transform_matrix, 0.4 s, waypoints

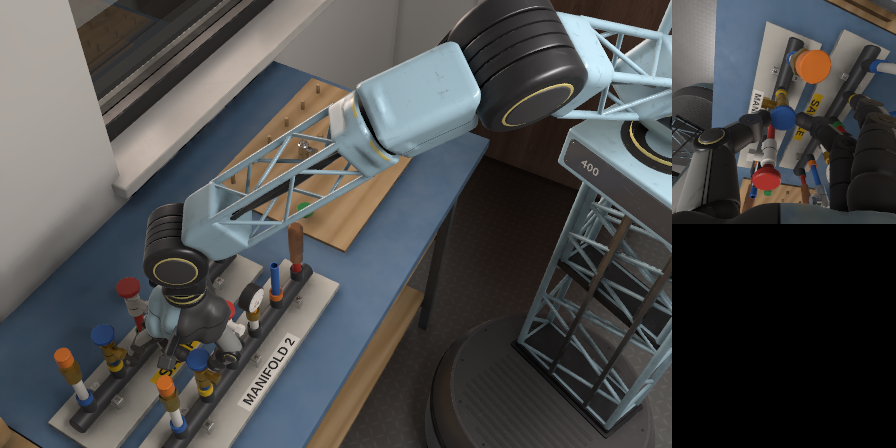R 851 -210 185, 2 -3 -100, 65 -76 4, 30, tips 0 -28 175, 30 95 176, 0 25 177, -30 95 176. Base. Camera 1024 362 1154, -40 -52 -75, -81 59 2
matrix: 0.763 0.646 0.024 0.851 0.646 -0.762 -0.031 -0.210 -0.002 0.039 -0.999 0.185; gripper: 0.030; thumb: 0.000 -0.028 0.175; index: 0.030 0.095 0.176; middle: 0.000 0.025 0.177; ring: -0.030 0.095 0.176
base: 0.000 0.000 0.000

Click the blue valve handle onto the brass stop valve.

matrix: 0.763 0.646 0.025 0.851 0.646 -0.762 -0.031 -0.210 -0.002 0.040 -0.999 0.171; gripper: 0.015; thumb: 0.000 -0.001 0.163; middle: 0.000 -0.018 0.155
